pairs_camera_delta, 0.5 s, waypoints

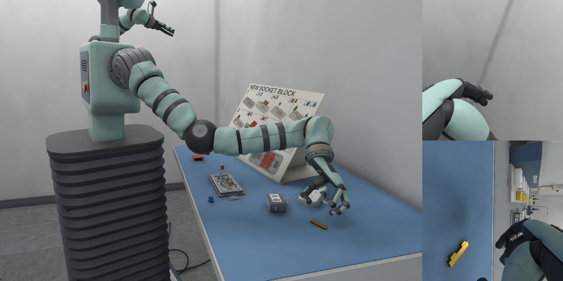R 238 155 646, -50 86 -12, 57 22 -79, 30, tips 13 10 91, 13 69 91, 5 37 62. L -198 -557 1483, 90 37 23, 17 21 -96, 81, tips 13 10 103, 18 -89 104, 3 -89 105. Base. Camera 373, -1 -96 -28

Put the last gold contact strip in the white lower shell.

R: position x=+4 y=+40 z=+15 grip=+1 thumb thumb_x=+0 thumb_y=+0 thumb_z=+0 index index_x=+0 index_y=+0 index_z=+0 middle middle_x=+0 middle_y=+0 middle_z=+0 | L: position x=+1 y=+0 z=+1 rotation rx=+0.0 ry=+0.0 rz=+0.1 | base forward=+0 left=+0 turn_left=+0.0
